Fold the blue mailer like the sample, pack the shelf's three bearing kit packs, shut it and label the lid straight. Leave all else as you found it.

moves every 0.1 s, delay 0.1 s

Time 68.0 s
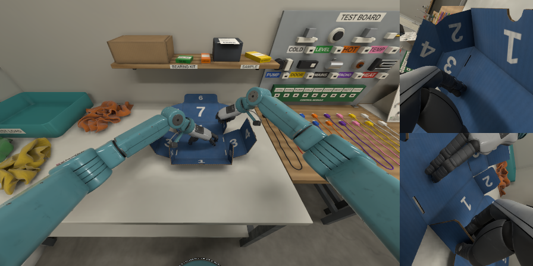C544 R534608381507587549400506504000t516542622i520555624m504555623e581567295 L505619354501595532400501500096t515510622i521396625m504396625e430576292 E500544

R501495483490501504500
R500499482491501504500
R499502481493500504500t503519492m501494498
R499505479495500504500
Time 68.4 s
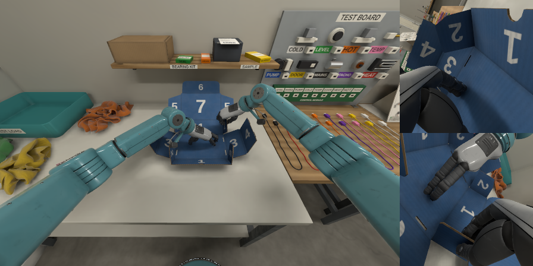C544 R533605374502592539400501504000t514542622i520555624m504556624e584567294 L505619354501595532400501500096t515510622i521397625m504396625e430576292 E500544

R499507479496500504500
R499510480496499503500
R499512482497499503500 Li505513503
R499513485498500503500t506519491m500493497
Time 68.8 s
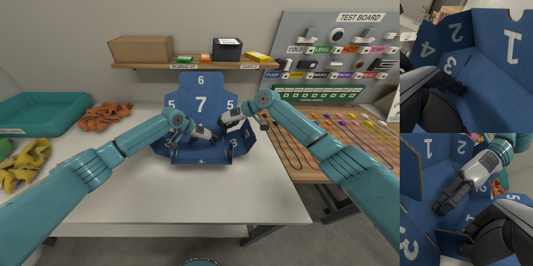C544 R533606366497593536400496504000t512542622i520554624m504556624e590571290 L505619354501595532400501500096t515510622i521397625m504396625e430576292 E500544

R499513487 Li505513503m500503500
R500512491498500501500 L495514499t503494502i505512502m500502500
R500510496 L494502499t502492503i504510502
Rt507519492 L490486501498499506500t500494502i501505500m500504500
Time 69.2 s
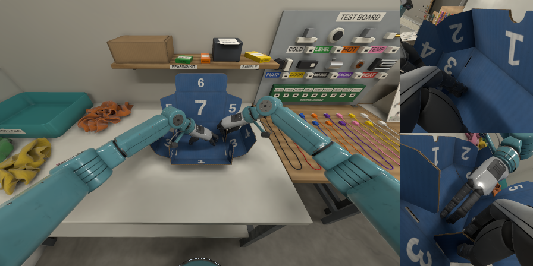C544 R532609361495593535400493504000t513543622i520555624m504556624e594574286 L505619354501595532400501500093t517507623i521400626m504398625e430576292 E500544

L484468505497499505500t498497500i499500499m500505500
L479457509497500502500t498497499i498498497m500506500
L472460510t499499500i499492498m500501500
L462472510499500501500t500490501i500499499m500504500
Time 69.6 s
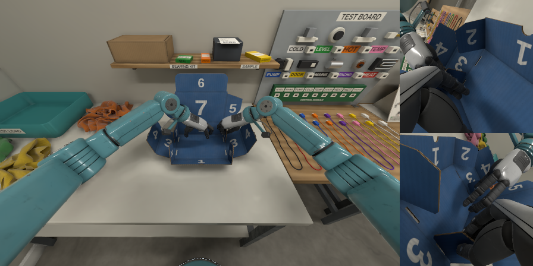C544 R532609361495593535400493504000t513543622i520555624m504556624e594575286 L496603356496596528400496500082t516501624i521405627m504404625e425568295 E500544

L456484508t500496500i500498499m500505500
L460505505i500506499m500505500
L472526502t499499499i500508499m500505500
Rt508519491i500487494 L488530501t500495500i500501500m500503500
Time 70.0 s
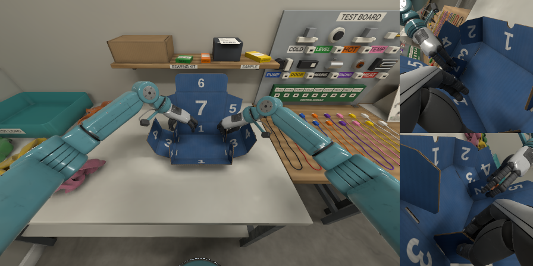C544 R532609361495593535400493504000t513543622i520555624m504556624e594575286 L481602358496596528400496499074t516496625i521407626m504409625e418567293 E500544

L503517501t500484500i500505501m500506500
L510505500t500499500i500501500m500501500e505499502
L510502500t500494500i500507500m500503500e505497503
R500510499 L507501501t500507500i500501499m500499500
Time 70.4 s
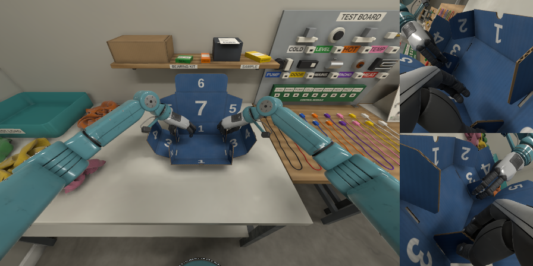C544 R532609361495593535400493504000t514543622i520555624m504556624e594575286 L482608358496596528400496499061t515489625i521412626m504413625e417570292 E500544

R500515499 Lt500503500i500498500m500501501
R501518500 L498497500t500502500i500499500m500500501
R501521501 L493493501t500501500i500499500m500501500
R501522502t503519492i500487495 L491486498t500498500i500503500m500503500
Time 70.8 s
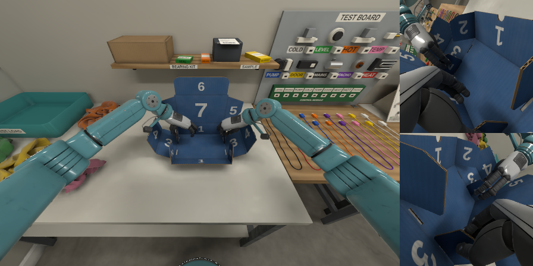C544 R532611361494593536400492504000t515543622i520555624m504556624e594576286 L482607358496596528400496499064t515491625i521412626m504414626e418569292 E500544

R502526502 L493480493i500503500m500504500
R501526502 L494477490t500496500i500503500m500505500
R501525501 L494477489t500496500i500504500
R501523501 L494480488499500500500i500504500m500504500
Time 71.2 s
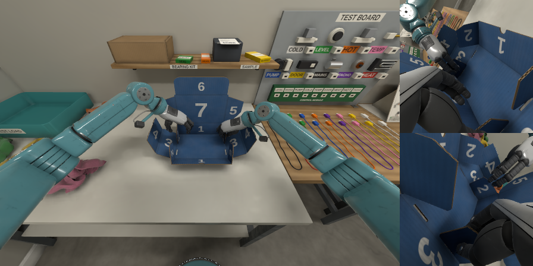C544 R532615362494593536400492504000t514543622i521555624m504556624e593577285 L479598355496596528400496499057t515489625i521415626m504418626e413567292 E500544

L495485487498500500500t500497500i500504500
L495490486497499501500t500496500i500504500m500504500
L496495486497499501500i500505500m500503500
L495498485497499501500t500496500i500505500m500504500
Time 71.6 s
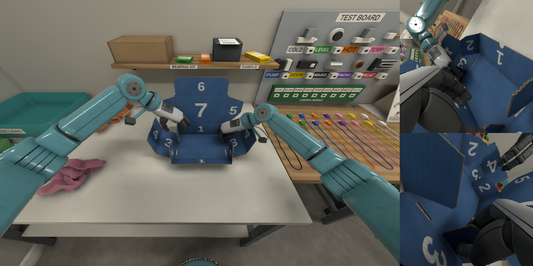C544 R532616362494593536400492504000t513543622i521555624m504556624e592578285 L476592348495596526400495498048t516485625i521421626m504423626e409565290 E500544

L495501484496499501500t500496500i500505500m500504500
L495502484496499501500t500496500i500505500m500504500
L496503484496499501500t500495500i500505500m500504500
L496503484497499502500t499495500i500505500m500504500
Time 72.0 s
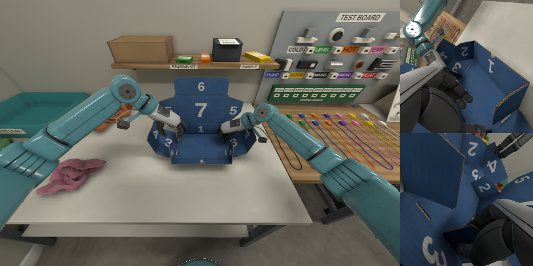C544 R532616362494593536400492504000t513543622i521555624m504556624e592578285 L474592341493597521400493497038t516480625i521427626m504428626e405565288 E500544

L496503484497499502500t500497499i500503499m500502499
L496503488497499501500t500491498i500507498m500504499
Lt500499500i500501500m500501500
Li500499501
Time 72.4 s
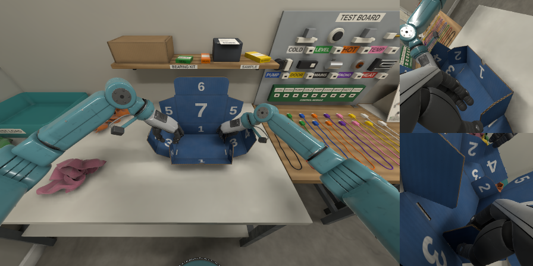C544 R532616362494593536400492504000t513543622i521555624m504556624e593578285 L473593334491598518400491496025t515473624i521434624m504432625e401566286 E500544

Li500497501
Lt500501500
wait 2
L501502503
hold
L501501503
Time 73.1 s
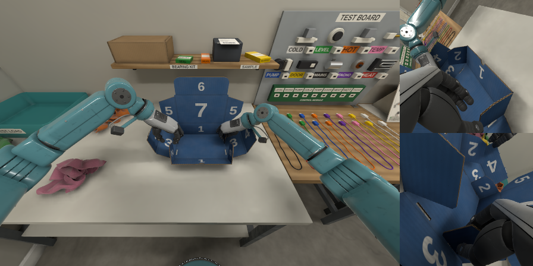C544 R532616362494593536400492504000t513543622i521555624m504556624e593578285 L473593334491598518400491496029t515475624i521431626m504431625e401566286 E500544

hold
L500501502
L500503502t500497500i500503500m500503500
L500511502m500501500
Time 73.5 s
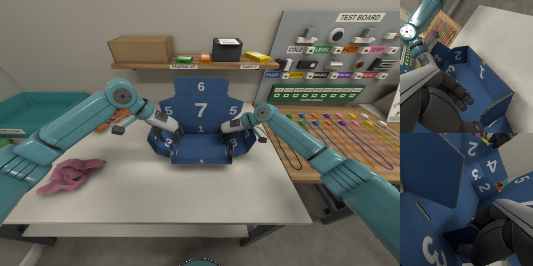C544 R532616362494593536400492504000t513543622i521555624m504556624e593578285 L473593334491598518400491496029t515475624i521431626m504432625e402566286 E500544

L501520501t501491498i500506498m500503499
L500524501t500497500i500504500m500504500
L500524501t500497499i500503499m500502499e498506496
L500515502t501489497i500508498m500504499
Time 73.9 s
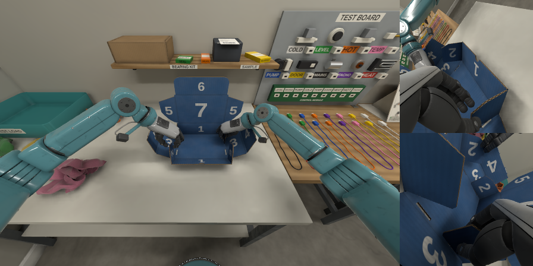C544 R532616362494593536400492504000t513543622i521555624m504556624e593578285 L473601334491598517400491496018t516469624i521437625m504436625e401569284 E500544

L500506502t500502500i500499500m500499500
Lt500497500i500503500m500502500
Lt499505502i500497502m500500501
Lt499500502i500501501m500503501
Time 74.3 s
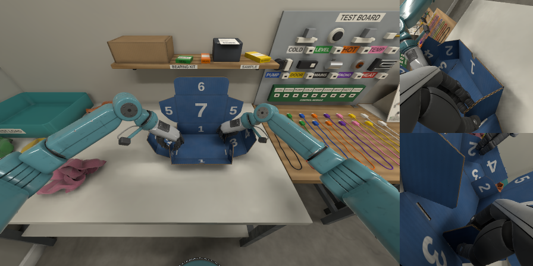C544 R532616362494593536400492504000t513543622i521555624m504556624e593578285 L473603334491598518400491496013t516466623i521440624m504437625e401569284 E500544

Lt500499500i500501500m500501500
Lt501488496i500508497m500504498
Lt500496500i500504500m500504500
Lt500499500i500501500m500501500
Lt500493498i500504498m500502499
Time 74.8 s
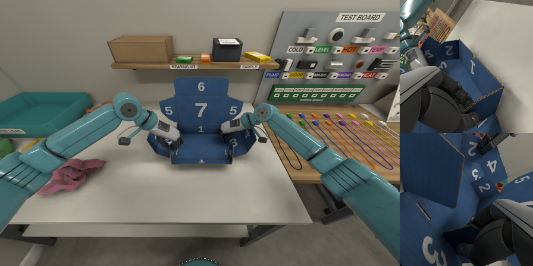C544 R532616362494593536400492504000t513543622i521555624m504556624e593578285 L473603334491598518400491496004t516461622i521444624m504441624e401569284 E500544

Lt502481492i499512495m500506497
Lt502480492i499513495m500507498
Li499514494m500505498
Li499514494
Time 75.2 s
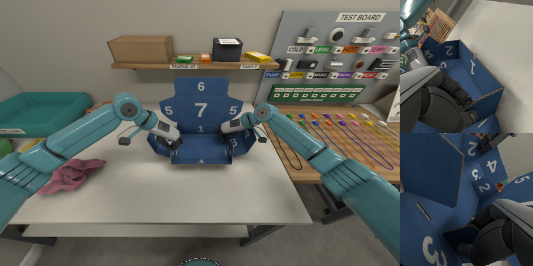C544 R532616362494593536400492504000t513543622i521555624m504556624e592578285 L473603334491598518400492496000t516458622i521445624m504445623e401569284 E500544

Lt502482492i499515494m500505498
L500501502
L501501507
L501502512
L502504516
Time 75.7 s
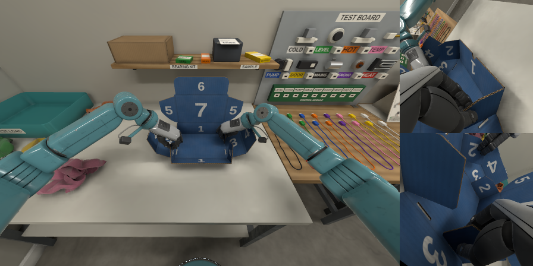C544 R532616362494593536400492504000t513543622i522555624m504556624e592578285 L473603336491598517400492496000t515458622i520446624m504445624e401569284 E500544

L503506518
L503509519500499499500
R501516499499499499500 L503512520
R500517499504500498500 L502514518
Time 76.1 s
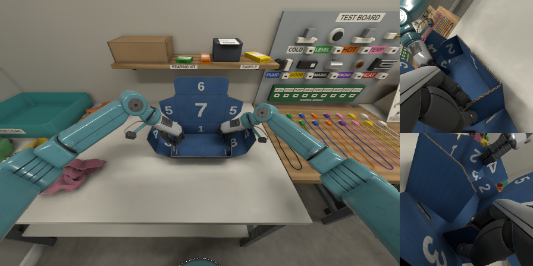C544 R532616362494593536400492504000t513543622i522555624m504556624e592578285 L475605343492598517400493496000t515458622i520446624m504445624e405569287 E500544

R498518498509500498500 L502516516
R496519497513501498500 L500516513500500500500t503481492m501506497
R495519497514501498500 L500516511
R495518497514500499500e509512485 L499512507
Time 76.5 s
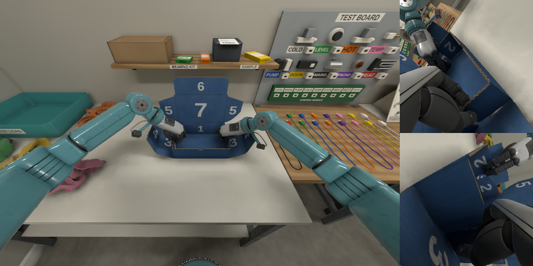C544 R531617362496586551400492504000t512542622i521554624m504555623e596581281 L475609348493598517400493496000t514459623i520447624m504444624e410570289 E500544

R495518497513500499500
R496518497510500498500 Lt504480491i500511495
R497518498508500498500
R498518498507500499500
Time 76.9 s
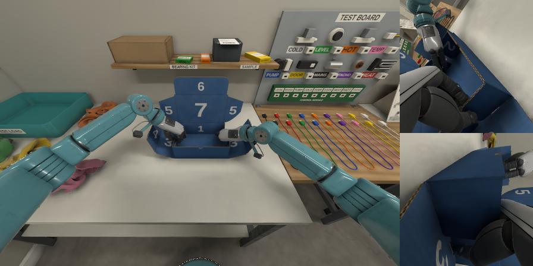C544 R530618362497574567400492504000t512542623i521554624m504554623e600585276 L475610349493598517400493496000t514459623i519447624m505445624e411571289 E500544

R498518498505500499500
hold
R499518498501499498500
R500518498
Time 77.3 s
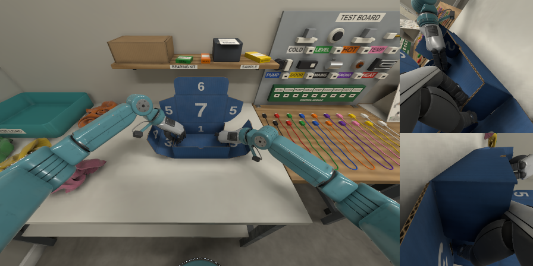C544 R530618362497570572400492504000t512542623i521555624m504554624e600587274 L475610349493598517400493495000t514459623i519447623m505445624e411571289 E500544

Lt505480491m500507496
hold
R500517499502500499500
R500516499504500499500 Lt504485494i501509497m500505498
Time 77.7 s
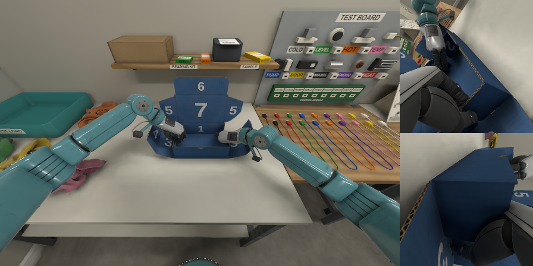C544 R530618362497570572400492504000t512542623i521555624m504555624e600586274 L475610349493598517400493495000t514459623i519447623m505445624e411571289 E500544

R500515500505500499500 L500502501t501495498i500503499m500502499
R500514500506500499500 L500499501t500501500i499500500m500499500
R500513500507500500500 L501493500t500501500i499499500m500499500
R501513501508500500500 L501483499t500499500i500500499
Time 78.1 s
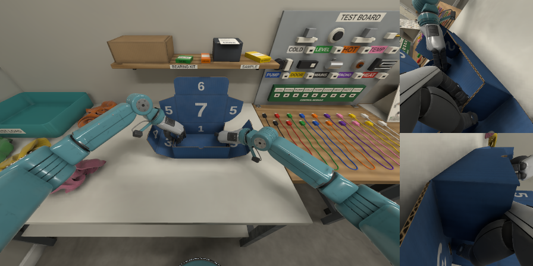C544 R530617362497567574400491504000t513542623i522555624m504555624e600587273 L475610349492598517400493496001t514461623i519446624m505444624e411570289 E500544

L499465500t500499500i500500499m500499500
L494453503t500501500i500498500m500497500
L482451508t500510500i500490501m500491500
L469458512500500499500t501506501i501494502m500496501
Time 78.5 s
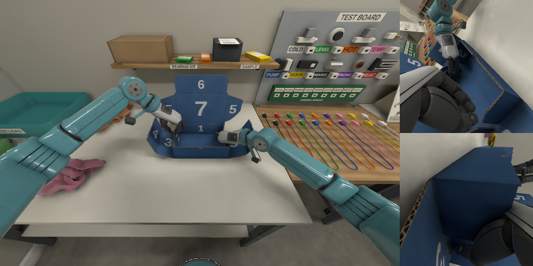C544 R530617362497565576401491504000t514542623i522555624m504555624e600588272 L473594349492598517400493496004t514462623i519444624m505442624e410565291 E500544

L456471513501497493500t501509501i501491501m500493501
L449485511503494487500t501505501i501495501m500496501
L446498506504491480500t500509500i501491500m500491500e460513468
L449506502505489475500t500503500i501497500m500498500e459521459
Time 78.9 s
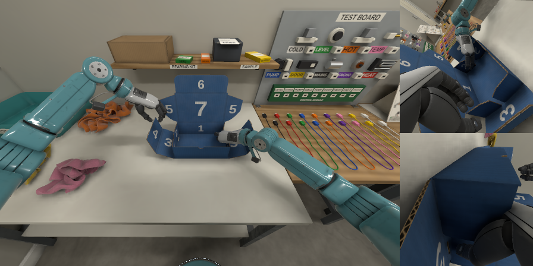C544 R530617362497566575401491504000t514542623i522555624m504555624e600588272 L455583354505598520401507490023t515471624i520434625m505434625e401560287 E500544

L453516500506488474500t500506500i501494500m500494500e466527456
L461527500506488476500t500509500i500492500m500492500e478529459
L482540500503492485500i500493500e493527472
L502552501501497495500e505525487
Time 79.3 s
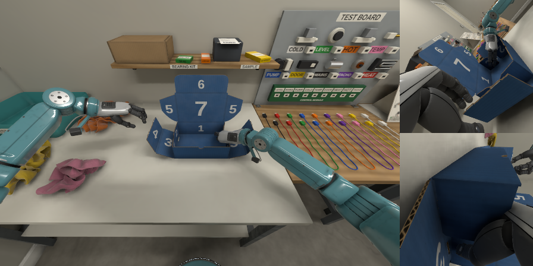C544 R530617362497565576401491504000t514542623i522555624m504555624e601588272 L438590354534589531413542476040t515480624i521425625m505425625e387571270 E500544

L513558502e512524495
L514554501e513522498
L509534501
hold
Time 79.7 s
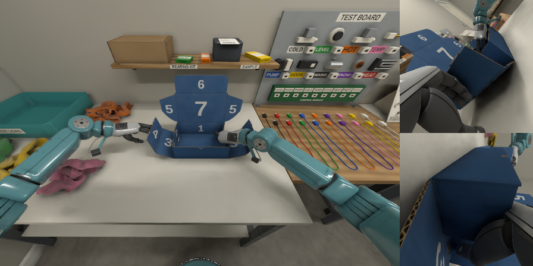C544 R530617362497565576401491504000t514542623i522555624m504555624e600588272 L442612354536588532414544475046t515483624i521423625m505422625e391580266 E500544

L501502501500500500500
hold
hold
L505500502
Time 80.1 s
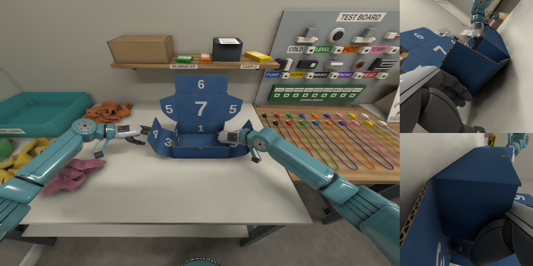C544 R530617362497565576401491504000t514542623i522555624m504555624e600588272 L442613354536588532414544475046t515483624i521423625m505422625e392582266 E500544

L512500502
L516497501500501499500
L514491501501502497500m499501500
L513487502501505496500
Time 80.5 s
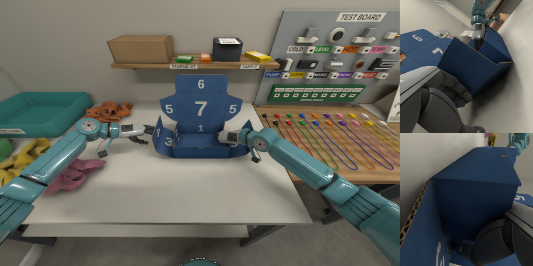C544 R530617362497565576401491504000t514542623i522555624m504555624e600588272 L447612354537587532414545476046t515483624i521423625m504423625e393582267 E500544

L515485503502509495500
L518486504502510494500
L521487505503510494500
L523490505503510494500
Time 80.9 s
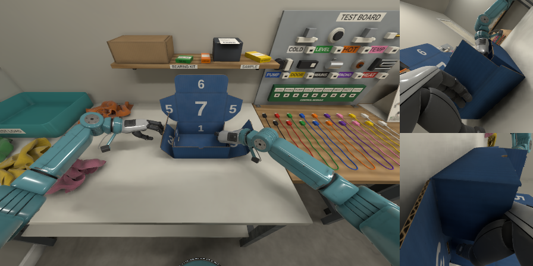C544 R530617362497565576401491504000t514542623i522555624m504555624e600588272 L454605355547583530416553488045t515484624i521424625m504423625e397582271 E500544

L524493504503509494500i500497500m501499500
L522494503503506494500t500501500i500496501
L518493502502503495500m500499500
L519494502502500499500i500495500m500499500
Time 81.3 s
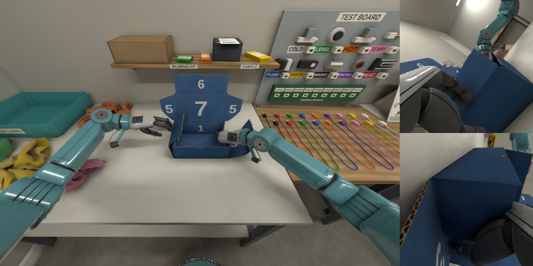C544 R530617362497565576401491504000t514542623i522555624m504555624e600588272 L464601356558577528420560500046t515484624i521423625m504423625e404583277 E500544

L526496502503498505500i500497500e502499502
L529501503503497511500t500502500i500496500m500498500e501494505
L527504504503498517500m500499500
L522508504502498520500
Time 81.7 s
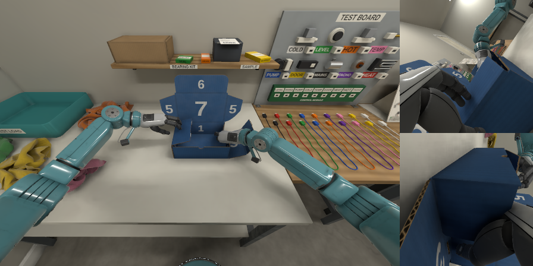C544 R530617362497565576401491504000t514542623i522555624m504555624e600588272 L474600357549581532414552500050t515485624i521419626m504421625e406583278 E500544

L516510504503498520500t501500500i500498500
L509513504503499517500t501498500i501500500
L505515504503499512500t501494500i500504500m500502500
L503517503503499509500t500493500i500505500
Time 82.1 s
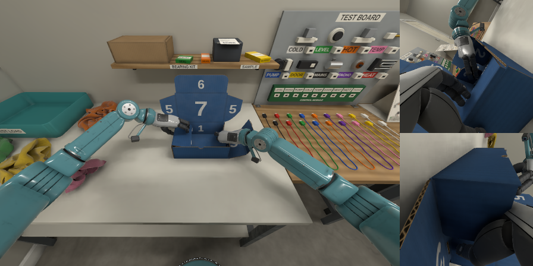C544 R530617362497565576401491504000t514542623i522555624m504555624e600588272 L479605358524590537403526500050t515484624i521418626m504421625e408577283 E500544

L502518503503499507500i500505500m500502500
L501516504502500506500t500494500i500504500m500502500
L499515504502500506500t501493499i500504499m500503499
L497512503502500506500t501491499i500504500m500503500
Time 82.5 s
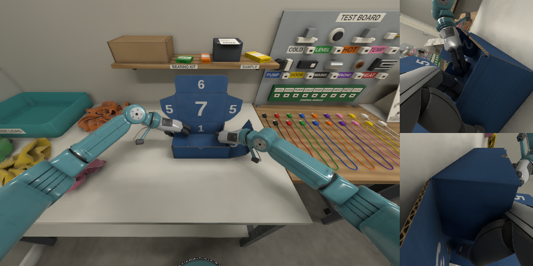C544 R530617362497565576401491504000t514542623i522555624m504555624e600588272 L479611359516590540401517500043t515481624i521422625m504424625e409578284 E500544

L497511502502499505500t501491499i500505500m500503500
L498512503501500506500t501491499i500505500m500503500
L499515504500500508500t501491498i500507499m500504499
L499512503t501491498i500507499m500505499
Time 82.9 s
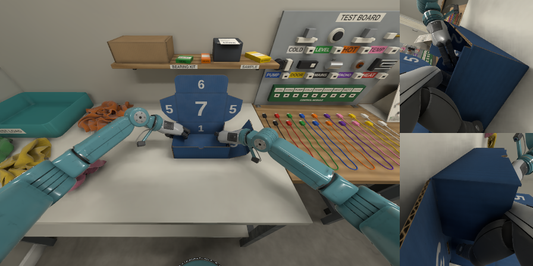C544 R530617362497565576401491504000t514542623i522555624m504555624e600588272 L477615360508590543400508500032t515474624i521426625m504428625e409578284 E500544

L498507502499500500500t501490498i500508499
L496505502499500495500t501490498i500508499m500504500
L495504502500500493500t502489498i500508499m500504500
L494503501500500492500t502488497i500509498m500505499
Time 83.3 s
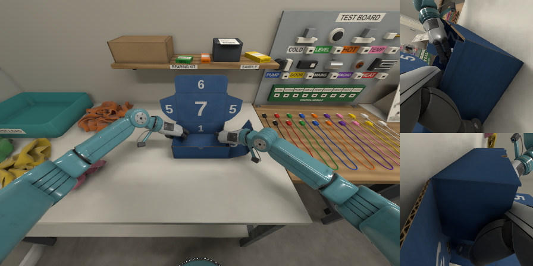C544 R530617362497565576401491504000t514542623i522555624m504555624e600588272 L476617360509590543400510500026t515470623i521429625m504430625e410578284 E500544

L494503502499500492500t503488497i499511497m500507498
L494502502499500493500t503489497i499512497m500508498
L495502502500499495500t503489497i499513497m500509497
L495502502t503489497i500513497m500510497
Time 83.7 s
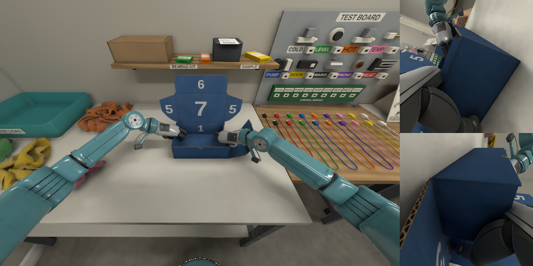C544 R530617362497565576401491504000t514542623i522555624m504555624e600588272 L475617360518589542402520501020t514466622i521431625m504431625e408581281 E500544

L496501502t503489497i500513497m500510497
Lt504488496i499514496m500511496
Lt504487496i499514496m500511496
Lt504486496i499514496m500511496
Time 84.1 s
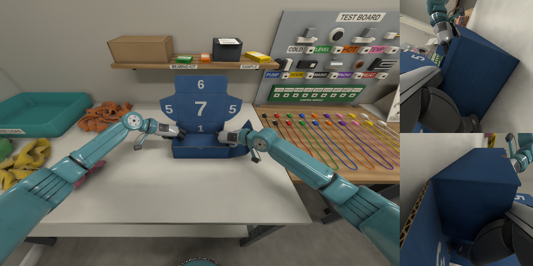C544 R529617362497565576401491504000t514542623i522555624m504555624e600588272 L474617360518589542402520500015t514464622i521434625m504433625e408581281 E500544

Lt504485495i499515495m500511496
Lt505483494i499515495m500512495
Lt505482494i499516495m501513495
hold
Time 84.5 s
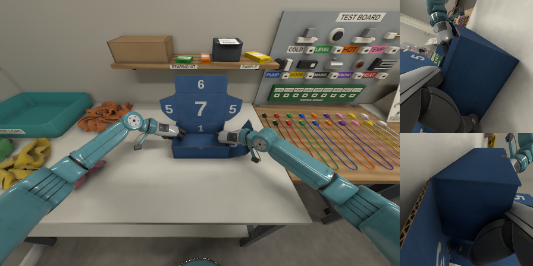C544 R530617362497565576401491504000t514542623i522555624m504555624e600588272 L474617360518589542402520500013t514463622i521435625m504435625e408581281 E500544

Lt505481493i500517494m501513495
hold
hold
hold
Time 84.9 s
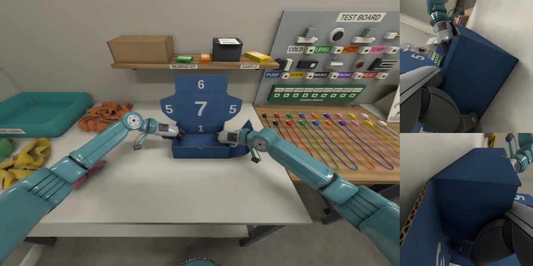C544 R530617362497565576401491504000t514542623i522555624m504555624e600588272 L474617360518589542402520500009t515461622i522438625m505437625e408581281 E500544

hold
L500503501506499502500t505485494i498512495m499510495
L500505500512498504500t504490497i499510497m499509496
L501508499514498503500t503493498i499507497
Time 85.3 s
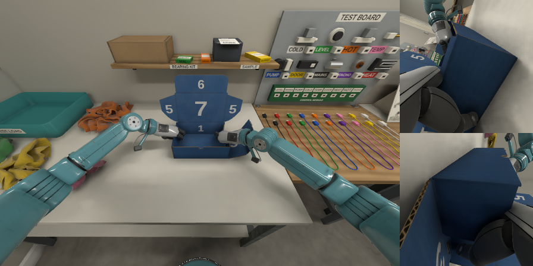C544 R530617362497565576401491504000t514542623i522555624m504555624e600588272 L474617361516587547402518499007t516460622i521439624m504438625e407582280 E500544

L501511498514498502500t501496499i500504499m500506497e489508486
L501513497514499502500t498492497m500504499
L501516496513499503500t497493498
L501517496510499504500m500503500
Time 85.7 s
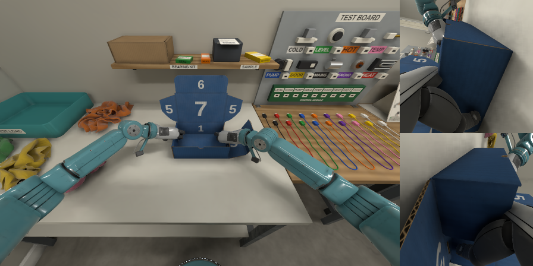C544 R530617362497565576401491504000t514542623i522555624m504555624e600588272 L474616361513578561402517499007t519461622i521441624m504439624e403583277 E500544

L501519497508500506500t498494498
L502520497506501507500m500504499
R501514500 L501520498505501508500i500502500
L500520499505501507500
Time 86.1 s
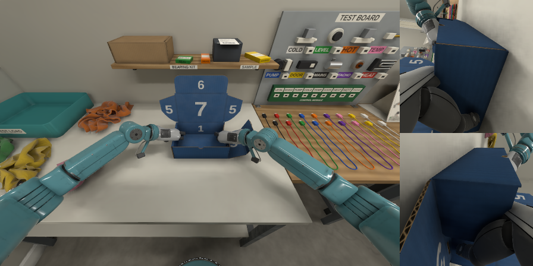C544 R530617363497565576401491504000t514542623i522555624m504555624e600588273 L474616361508576564401512499006t516462623i521442623m504440625e403584276 E500544

L500521499505501508500t500493498
L500521499504501507500
L500521499504501505500
hold
